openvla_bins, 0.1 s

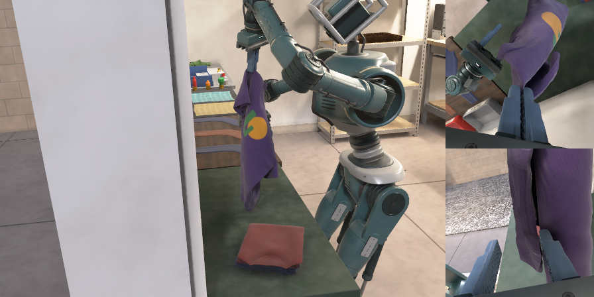R 138 -51 1598, 24 55 -80, -97 13 -20, 45. L 92 -255 1446, -4 83 56, -69 39 -61, 2. Base. Camera 1555, -5 -94 -34

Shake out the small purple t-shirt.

128 128 128 128 128 128 105 128 128 128 128 128 128 1 128 128 128
